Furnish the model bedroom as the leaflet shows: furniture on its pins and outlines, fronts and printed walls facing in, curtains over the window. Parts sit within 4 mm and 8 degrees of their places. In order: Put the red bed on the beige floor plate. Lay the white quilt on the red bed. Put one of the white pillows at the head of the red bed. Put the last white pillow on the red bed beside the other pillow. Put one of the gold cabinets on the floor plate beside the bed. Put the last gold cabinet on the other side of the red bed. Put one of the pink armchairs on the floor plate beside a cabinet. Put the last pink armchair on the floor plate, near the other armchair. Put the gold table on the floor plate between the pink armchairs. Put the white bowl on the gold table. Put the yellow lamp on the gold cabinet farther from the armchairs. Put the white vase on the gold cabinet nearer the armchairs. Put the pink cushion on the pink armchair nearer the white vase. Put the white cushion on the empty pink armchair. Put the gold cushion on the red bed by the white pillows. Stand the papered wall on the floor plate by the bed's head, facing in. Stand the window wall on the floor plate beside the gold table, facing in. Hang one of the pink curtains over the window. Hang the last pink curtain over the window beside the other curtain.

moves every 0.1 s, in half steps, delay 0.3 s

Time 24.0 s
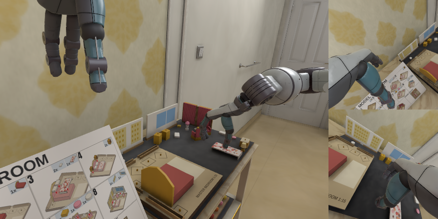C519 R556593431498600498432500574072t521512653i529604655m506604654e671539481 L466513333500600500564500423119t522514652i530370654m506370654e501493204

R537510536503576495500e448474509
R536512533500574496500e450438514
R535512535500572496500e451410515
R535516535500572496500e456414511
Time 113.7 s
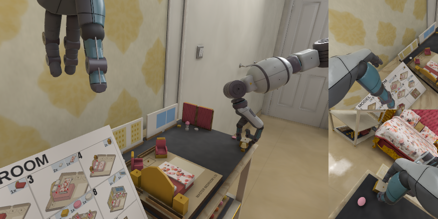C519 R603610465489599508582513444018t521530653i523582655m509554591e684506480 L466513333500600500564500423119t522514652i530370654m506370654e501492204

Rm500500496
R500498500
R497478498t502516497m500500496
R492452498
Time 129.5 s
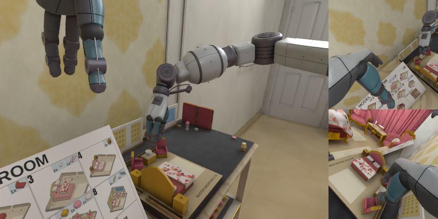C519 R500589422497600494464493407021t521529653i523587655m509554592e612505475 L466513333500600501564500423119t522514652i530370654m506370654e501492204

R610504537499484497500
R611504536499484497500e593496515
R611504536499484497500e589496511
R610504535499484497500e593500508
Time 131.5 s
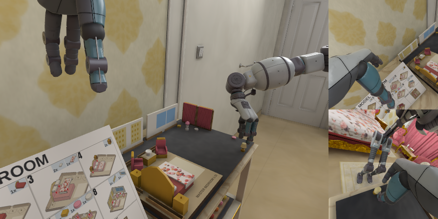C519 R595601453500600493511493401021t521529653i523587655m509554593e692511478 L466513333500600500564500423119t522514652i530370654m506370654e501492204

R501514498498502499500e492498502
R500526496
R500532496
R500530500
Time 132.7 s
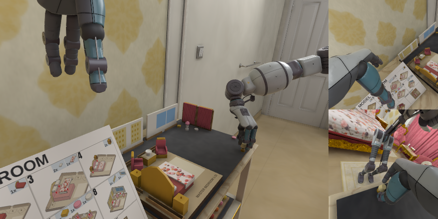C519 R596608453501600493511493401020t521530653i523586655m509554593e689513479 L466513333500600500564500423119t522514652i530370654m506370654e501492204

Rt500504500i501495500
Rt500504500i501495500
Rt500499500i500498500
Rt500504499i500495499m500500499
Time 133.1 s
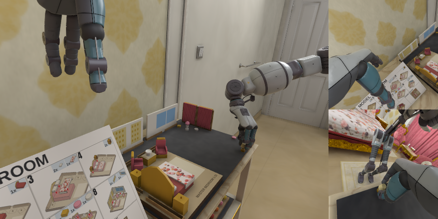C519 R596608453501600493511493401011t522536653i523580655m509554593e690513479 L466513333500600500564500423119t522514652i530370654m506370654e501492204

Rt501510497i501491497m500500496
Rt501515496i502487496
Rm500500496
Rt501514496i502488496m500500496
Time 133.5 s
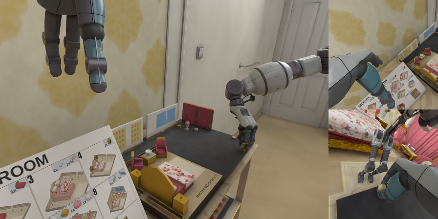C519 R596608453501600493511493401008t522537653i523577655m509554592e690513479 L466513333500600500564500423119t522514652i530370654m506370654e501492204

Rm500500496
Rm500500496
Ri502487496m500500496
R497486498
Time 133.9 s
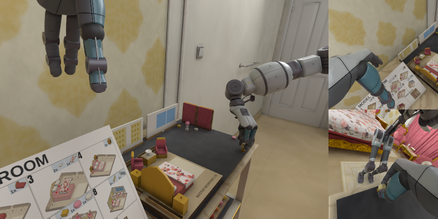C519 R596608453501600493511493401007t521538653i524576654m509554587e690513479 L466513333500600500564500423119t522514652i530370654m506370654e501492204

R494462494m500500496
R484440484
R473434468
R457440451m500501498e470472508
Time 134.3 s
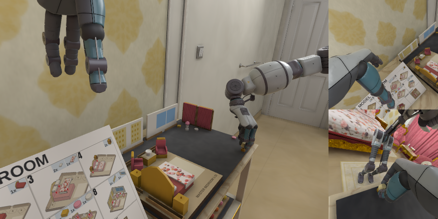C519 R595606452501600493511493401006t521539653i524576654m509554583e690513479 L466513333500600500564500423119t522514652i530370654m506370654e501492204

R444448437e449472512
R433460428
R430470422
R426476417
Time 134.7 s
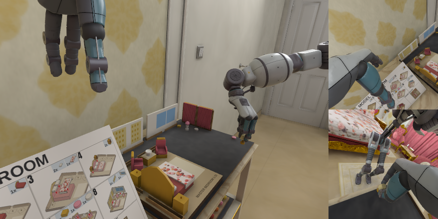C519 R589594445501600493511493401007t522539653i524576654m509555579e687509479 L467513333500600500564500423119t522514652i530370654m506370654e501492204

R425482414e408488511
R422486412e404486509
R420486411e400484504
R421488409
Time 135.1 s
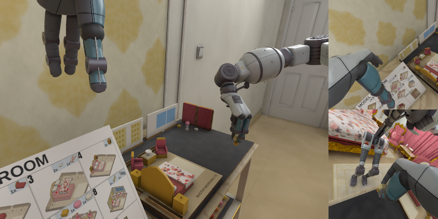C519 R575588429502600493511493401007t521539653i524576654m509555579e673505482 L466513333500600500564500423119t522514652i530370654m506370654e501492204

R420486411
R422490412
R420486411
R420486411e394486479
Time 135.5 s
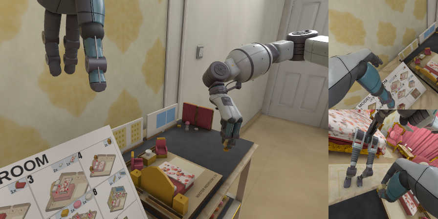C519 R559585411502600494511493401007t521539653i524576654m509555579e651501483 L466513333500600500564500423119t522514652i530370654m506370654e501492204

R420486411
R420488411
R420488411
R423490415
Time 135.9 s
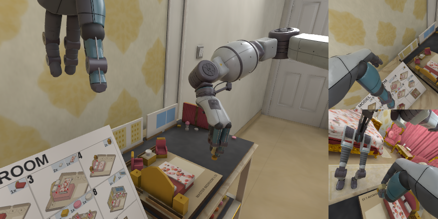C519 R543582393502600493511493401007t521539653i524576654m509555579e629500480 L466513333500600500564500423119t522514652i530370654m506370654e501492204

R424496416
R430512422
R435528429
R452540448
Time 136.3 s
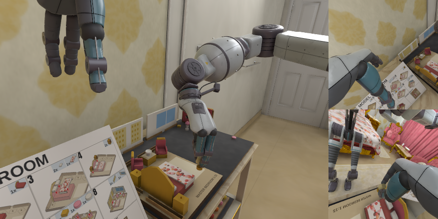C519 R528580375502600493511493401007t521539653i524576654m509555579e607498472 L466513333500600500564500423119t522514652i530370654m506370654e501492204

R470548468
R487540487
R497522498
hold
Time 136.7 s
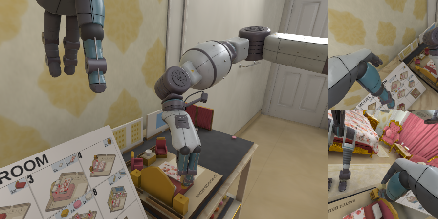C519 R516586362502600493511493401007t521539653i524576654m509555579e590501463 L466514333500600500564500423119t522514652i530370654m506370654e501492204

hold
hold
R500502500
R500506500
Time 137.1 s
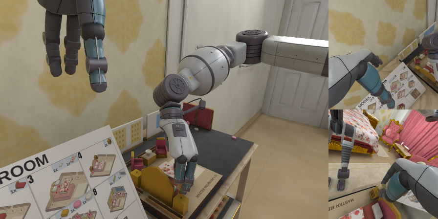C519 R516590361501600493511493401007t521539653i524576654m509555579e587505462 L466513333500600500564500423119t522514652i530370654m506370654e501492204

R500510500498500499500
R500512500
R500512500
R500512500
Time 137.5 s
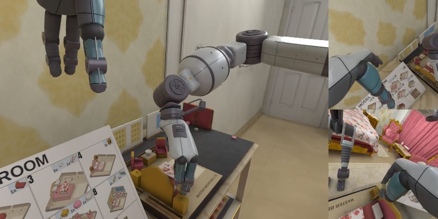C519 R516590361501600493511493401007t521539653i524576654m509555579e588505462 L466513333500600500564500423119t522514652i530370654m506370654e501492204

R501512498
hold
R500500500
hold
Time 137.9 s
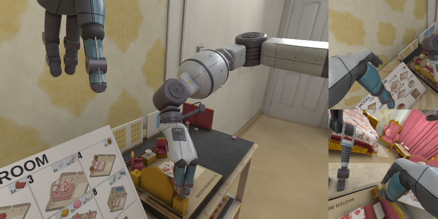C519 R516593361502600492511492401007t521539653i524576654m509555579e587507462 L466513333500600500564500423119t522514652i530370654m506370654e501492204

hold
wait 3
Rt501509498i501491498
Rt500503499i500497499
Rt500499500i500501500
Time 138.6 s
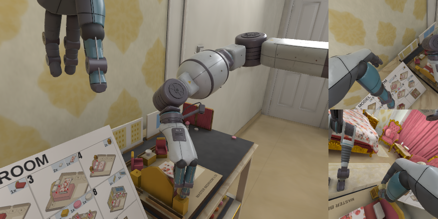C519 R516593361502600492511492401007t521538653i524577655m509555579e587507462 L466513333500600500564500423119t522514652i530370654m506370654e501492204

hold
Rt500499500i500501500
Rt500499500i500501500
Rt500497500i499503500
Rt500496500i499504500
Rm500500501
Ri500502500m500499507
R500494500i500501500m500500507
R502470501i500501500m500500507
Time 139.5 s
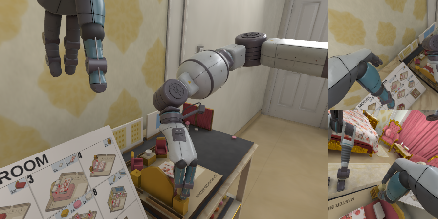C519 R516593361502600492511492401015t521534653i523582655m509555579e587507462 L466513333500600500564500423119t522514652i530370654m506370654e501492204

R502446508t500498500i499502500m500500503
R503432530t500496500i499504500m500500503
R507436555m500500503
R513450580
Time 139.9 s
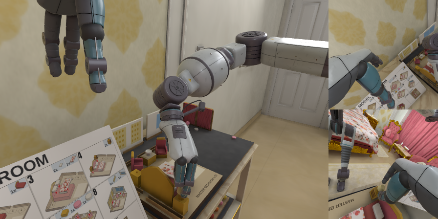C519 R516589361502600492511492401016t521533653i523583655m509555586e588506462 L466513333500600500564500423119t522514652i530370654m506370654e501492204

R516468595i500501500m500500503
R517484605
R517492612m499500502
R518502615m499500502
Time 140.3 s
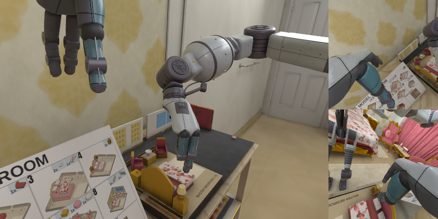C519 R518577373501600492511492401022t521529653i522587655m509555590e596500467 L466513333500600501564500423119t522514652i530370654m506370654e501492204

R519506618
R520508619m500500501
R519508621
R519510621
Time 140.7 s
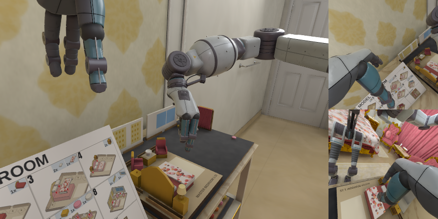C519 R521576396501600492511492401022t521529653i522588655m508554592e609501474 L466513333500600501564500423119t522514652i530370654m506370654e501492204

R518510620e541506513
R518510620e538504511
R518510620e530504508
R520512619e528506507
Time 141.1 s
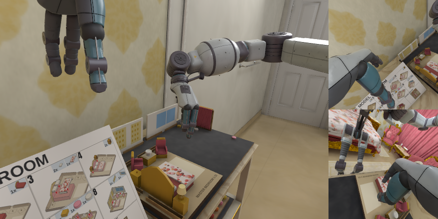C519 R525577420501600491511491401022t521529653i522588655m508554593e621504478 L466513333500600501564500423119t522514652i530370654m506370654e501492204

R519508621
R519508621
R518510620
R518510620
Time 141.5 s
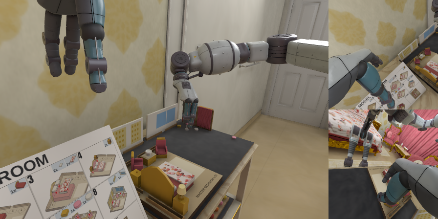C519 R529579444501600491511491401022t521529653i522588655m508554593e628506480 L466513333500600501564500423119t522514652i530370654m506370654e501492204

R519512618
R518514615
R517518612
R516526607
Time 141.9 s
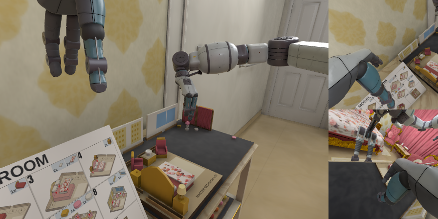C519 R532580468501600491511491401022t521529653i522588655m508554593e631508481 L466513333500600500564500423119t522514652i530370654m506370654e501492204

R515536600e465516493
R512548586
R509556571
R505566547
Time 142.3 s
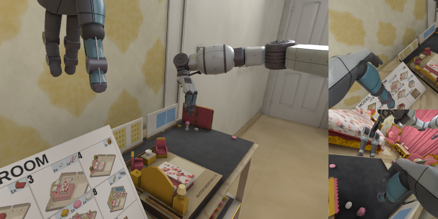C519 R536584491501600491511491401022t521529653i522588655m508554593e629512481 L466513333500600500564500423119t522514652i530370654m506370654e501492204

R503560527
R499538509
R499514502
hold
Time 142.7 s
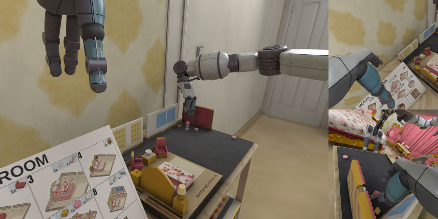C519 R538595503501600491511491401022t521529653i522588655m508554593e621518479 L466513333500600500564500423119t522514652i530370654m506370654e501492204

R500500500500500500500
hold
hold
R500504500
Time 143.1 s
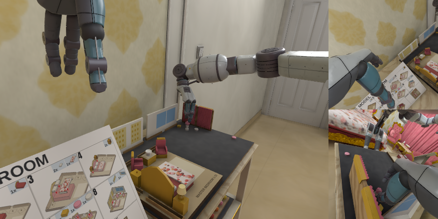C519 R538598504501600492511492401022t521529653i522588655m508554593e620521478 L466513333500600500564500423119t522514652i530370654m506370654e501492204

R497514501
R497526501
R497536501
R499538502
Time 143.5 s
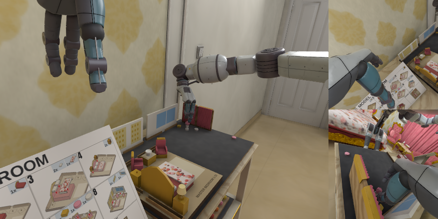C519 R538599504501600492511492401022t521529653i522588655m508554593e620521478 L466513333500600500564500423119t522514652i530370654m506370654e501492204

R498536499
R500530500
R500518500
R500506500
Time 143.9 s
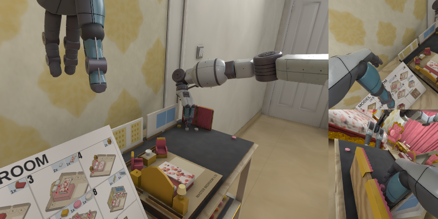C519 R537606504501600491511491401022t521529653i522588655m508554593e617525477 L466513333500600500564500423119t522514652i530370654m506370654e501492204

hold
Rt500501501i500498500
Rt500504500i500495500
hold
